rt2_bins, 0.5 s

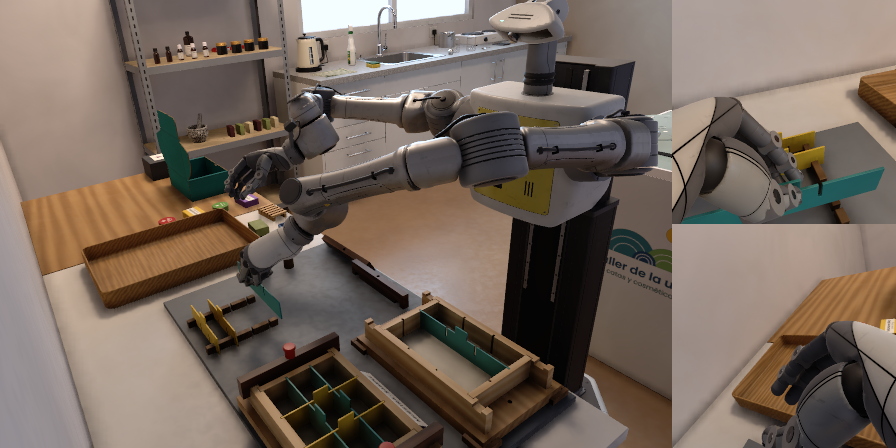R 659 -353 1022, 80 20 -57, 24 -97 0, 30, tips 15 28 134, 25 74 136, 7 74 136, -12 74 132. L 717 -176 898, 1 -50 -87, -100 -1 -1, 0, tips 17 -42 134, 26 -57 135, 7 -58 135, -11 -46 60. Base. Camera 1070 687 1449, -49 -75 -43, -82 57 -6

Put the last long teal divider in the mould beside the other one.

0 128 128 128 128 128 128 182 128 128 128 128 128 128 128 128 128 128 128 128 93 202 146 129 125 130 255 128 128 128 128 128 128 128 128 128 128 128 128 128 128 128
